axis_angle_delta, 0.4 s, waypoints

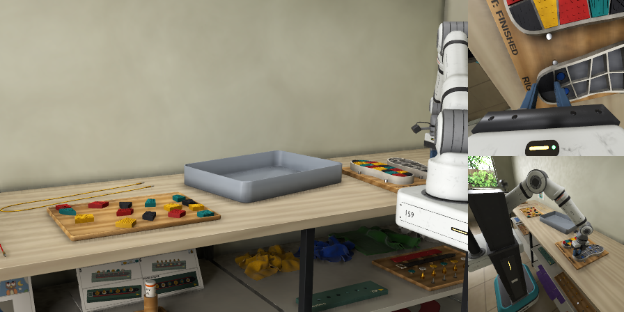R -371 -452 58, 0 0 -100, -28 -96 0, 33. Base. Camera 1260 1004 492, -48 -86 -19, -87 48 1

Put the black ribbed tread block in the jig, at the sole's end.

position: 0.0 0.0 0.0; rotation: -0.12 0.78 -0.61 0.1; gripper: 4.8
base: 0.0 0.0 0.0
